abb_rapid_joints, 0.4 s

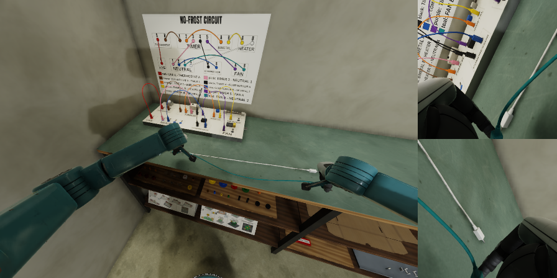R joints 47 64 -55 125 24 -95 56, 446 -382 70, -9 -40 -91, 97 -23 0, 1, tips 15 36 125, 16 58 126, 6 45 64. L joints 59 29 -60 101 16 -94 36, 560 196 70, 5 41 -91, -99 13 0, 0, tips 15 -37 124, 16 -59 125, 7 -45 63. Torso joints 321. Base. Camera 147 8 524, 74 7 -66, 10 -100 0
T_ROB_R: MoveAbsJ [47.4,64.3,-55.4,124.8,24.4,-95.3,56.2], vmax, fine, tool0;
T_ROB_R: g_MoveTo 0.7;
T_ROB_R: Set_thumb [14.9,35.7,124.7];
T_ROB_R: Set_index [16.4,57.8,126.3];
T_ROB_R: Set_middle [6.4,45.0,63.5];
T_ROB_L: MoveAbsJ [58.6,29.3,-59.7,101.3,16.5,-93.6,36.5], vmax, fine, tool0;
T_ROB_L: g_MoveTo 0.0;
T_ROB_L: Set_thumb [14.9,-36.9,124.1];
T_ROB_L: Set_index [15.7,-58.5,125.2];
T_ROB_L: Set_middle [6.6,-45.1,62.6];
Set_torso [321.2];
Set_base [0.0,0.0,0.0];

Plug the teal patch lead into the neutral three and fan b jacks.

T_ROB_R: MoveAbsJ [51.3,57.4,-50.7,127.6,32.8,-99.1,67.3], vmax, fine, tool0;
T_ROB_R: g_MoveTo 0.3;
T_ROB_R: Set_thumb [16.0,44.7,122.2];
T_ROB_R: Set_index [17.0,49.9,123.4];
T_ROB_R: Set_middle [6.3,45.1,64.5];
T_ROB_L: MoveAbsJ [55.6,39.4,-45.6,103.4,32.2,-86.4,36.1], vmax, fine, tool0;
T_ROB_L: Set_thumb [15.7,-48.1,121.0];
T_ROB_L: Set_index [17.7,-47.6,122.3];
T_ROB_L: Set_middle [6.6,-45.1,62.2];
Set_base [0.2,0.0,0.0];
